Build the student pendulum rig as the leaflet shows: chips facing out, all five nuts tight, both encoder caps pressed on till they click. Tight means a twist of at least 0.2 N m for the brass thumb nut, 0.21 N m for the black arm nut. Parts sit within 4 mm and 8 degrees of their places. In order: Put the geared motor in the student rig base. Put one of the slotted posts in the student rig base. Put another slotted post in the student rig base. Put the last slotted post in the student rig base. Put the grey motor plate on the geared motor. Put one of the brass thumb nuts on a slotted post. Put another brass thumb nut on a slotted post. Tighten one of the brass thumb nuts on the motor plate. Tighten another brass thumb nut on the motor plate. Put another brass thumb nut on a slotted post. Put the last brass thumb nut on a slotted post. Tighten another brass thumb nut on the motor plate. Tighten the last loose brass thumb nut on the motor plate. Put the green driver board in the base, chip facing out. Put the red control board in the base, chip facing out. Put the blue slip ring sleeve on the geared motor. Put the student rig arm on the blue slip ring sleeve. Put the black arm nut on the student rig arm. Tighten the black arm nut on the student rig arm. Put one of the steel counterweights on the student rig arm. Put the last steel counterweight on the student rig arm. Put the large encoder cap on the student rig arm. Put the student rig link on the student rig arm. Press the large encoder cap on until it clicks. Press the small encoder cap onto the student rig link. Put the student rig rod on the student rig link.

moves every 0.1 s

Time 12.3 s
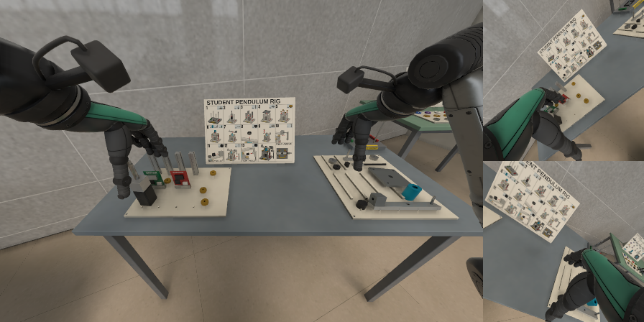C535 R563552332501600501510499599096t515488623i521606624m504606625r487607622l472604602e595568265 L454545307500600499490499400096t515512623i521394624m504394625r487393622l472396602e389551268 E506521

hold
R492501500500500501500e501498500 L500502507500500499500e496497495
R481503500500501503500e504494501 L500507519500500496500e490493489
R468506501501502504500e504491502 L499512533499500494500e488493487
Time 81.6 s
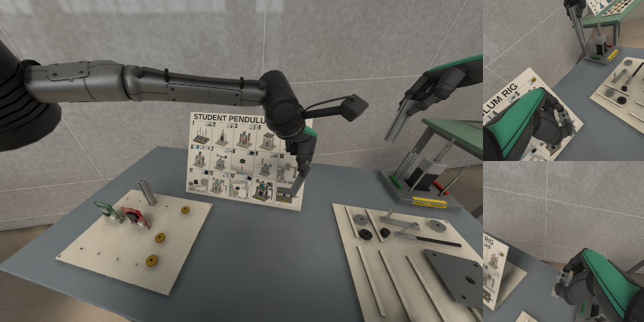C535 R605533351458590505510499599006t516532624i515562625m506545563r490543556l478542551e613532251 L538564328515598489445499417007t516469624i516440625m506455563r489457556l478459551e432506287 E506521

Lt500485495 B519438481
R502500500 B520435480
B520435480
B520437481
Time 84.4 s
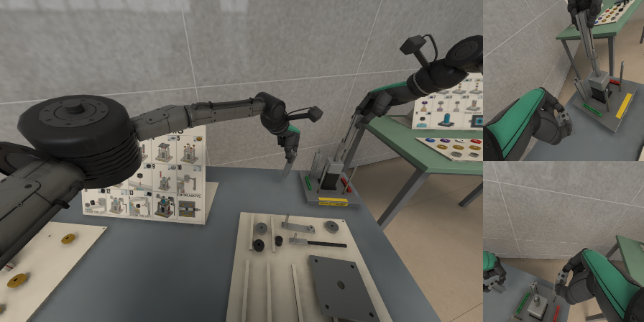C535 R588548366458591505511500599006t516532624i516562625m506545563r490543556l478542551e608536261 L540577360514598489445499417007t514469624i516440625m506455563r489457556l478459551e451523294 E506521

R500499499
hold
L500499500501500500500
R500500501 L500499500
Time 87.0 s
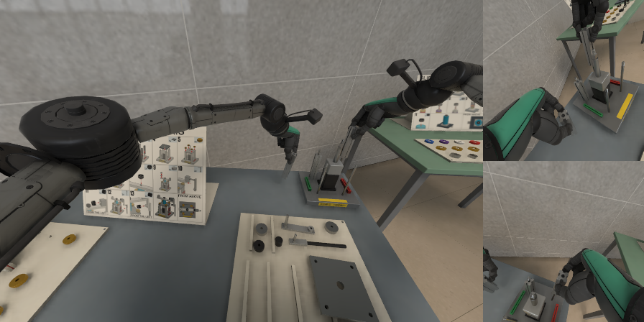C535 R589558367461592506514499599006t516532624i516562625m506545563r490543556l478542551e610539259 L540578361514599491445500417007t516469624i516440625m506455563r489457556l478459551e451524294 E506521

R500535500
R500538500
R500537499t503515495i501485495
R500533499
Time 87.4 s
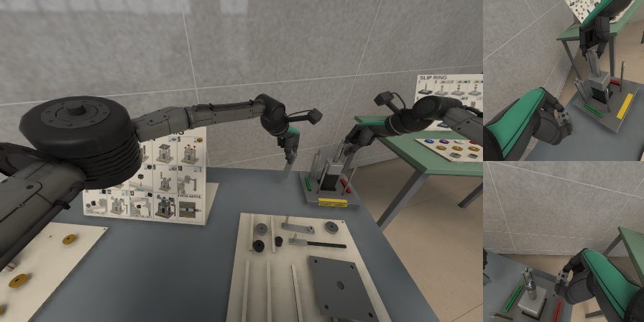C535 R589574367461592506514499599006t516532624i515562625m506545563r490543556l478542551e611545257 L540578361514599491445500417007t516469624i516440625m506455563r489457556l478459551e451524294 E506521

R500527500
R500521500
R500515499
R500507499
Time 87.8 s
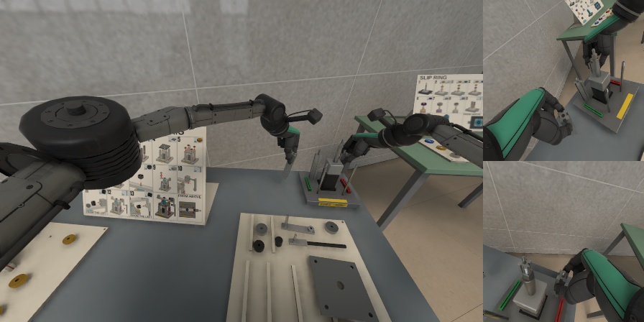C535 R589583367461592506514499599006t517532624i515562625m506545563r490543556l478542551e611549256 L540578361514599491445500417007t516469624i516440625m506455563r489457556l478459551e451524294 E506521

R500502499
hold
hold
Rt500508498i501492498 L505492497499497498500
Rt499500500i500499500 L511483494499493496500
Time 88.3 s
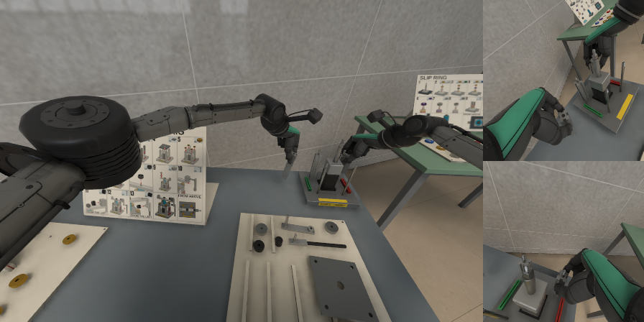C535 R589583367461592506514499599006t517532624i515562625m506545563r490543556l478542551e611549256 L541577360516598490446500416007t516469624i516440625m506455563r489457556l478459551e451523294 E506521

Rt500499500i500501500 L516475490498490495500
R500497500t500499500i500501500 L519470487498489495500t500485495
R500487500t501498500i500502500 L522467486497487494500e512478492
R500475499t501498500i500503500 L523466486497486493500
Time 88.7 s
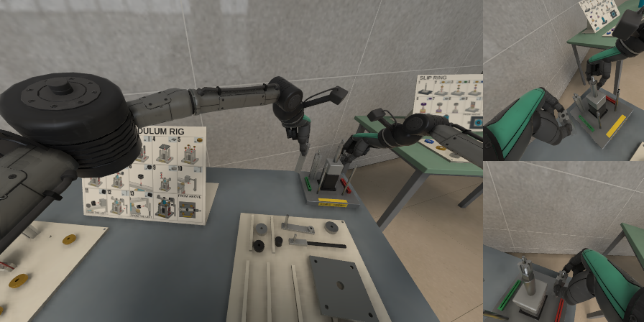C535 R589581367461592506514499599010t517530625i515564626m506545563r490543556l478542551e611549256 L549565356525596491461501408007t514469624i516440625m506455563r489457556l478459551e455516292 E506521

R500463496t500493500i500507500m500499504r500498504l501498502 L523464485497486493500
R502458492500499499500t499494500r500499504l501498503 L523466485497486493500
R508465478499497495500t498495500m500498507r500498507l500498506 L522467486497486493500
R513478462499494492500i500501500m500499507e521489473 L520473487498488494500t503485496e514496495
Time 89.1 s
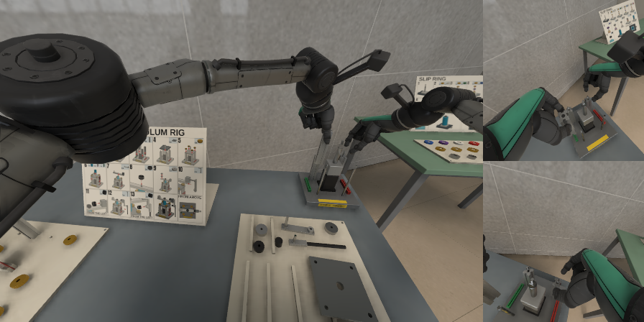C535 R591566363464593505512499599019t516523625i515571626m506544567r490541560l479540555e613544255 L559551351537593493481500402007t514469624i516440625m506455563r489457556l478459551e461509288 E506521

R517492453499493490500m500500506r500500503l500499503e525492462 L514489491499492496500e508507501
R517503451499493490500m500500502r500500502l501500502 L508506495499495498500e503513504
R514517458499493491500m500501502r500500502 L503508498
R512528465499494493500l500500502
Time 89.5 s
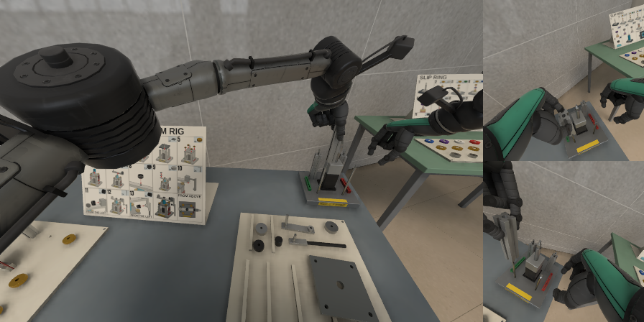C535 R598566344478597502503498600020t515522625i515571626m506543573r490541565l479539558e623541238 L564550348540591495490499401007t515469624i516440625m506455563r489457556l478459551e464512289 E506521

R509531475499496495500r500500501
R506526483499497497500l500500501
R502516492
hold
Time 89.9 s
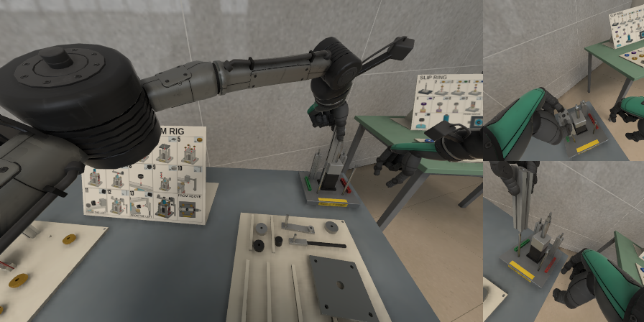C535 R601577336483599501498499600020t515522625i515571626m506544574r490541565l479539560e625542230 L563550348540591495490499401007t515469624i516440625m506455563r489457556l478459551e463512289 E506521

hold
hold
L500500500
L500501501500500502500e502504500
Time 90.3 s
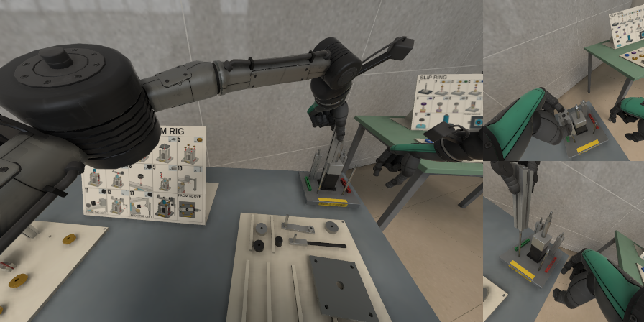C535 R601577336483598500498499600020t515522625i515571626m506544574r490541566l479539560e625542230 L563550348541591495490499401007t515469624i516440625m506455563r489457556l478459551e463512289 E506521

Re500502499 L500503501500500503500e505507501
L500504501500500503500e504508501
L500504501e501506501
Re500498499 L500507499e500508503
